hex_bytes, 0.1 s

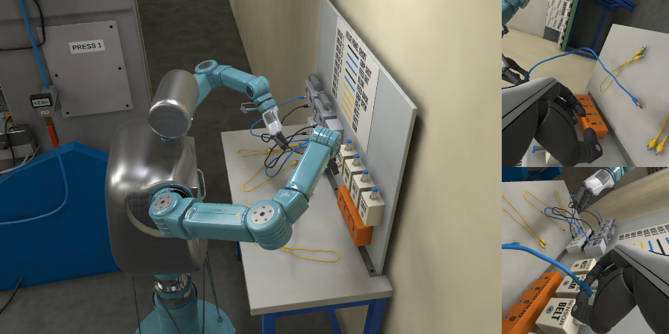R 233 897 1152, 43 90 7, -14 -1 99, 2, tips 18 34 106, 18 57 108, 7 45 62. L 97 984 1408, 47 88 7, -14 0 99, 12, tips 17 -28 106, 17 -66 108, 7 -44 74. Base. Camera 1245, -1 61 79, 100 2 0

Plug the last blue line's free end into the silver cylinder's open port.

84571A8AB800800800FFF8037F3806800800800800800800800800800800800800DEA800800800800800800800800800800800800
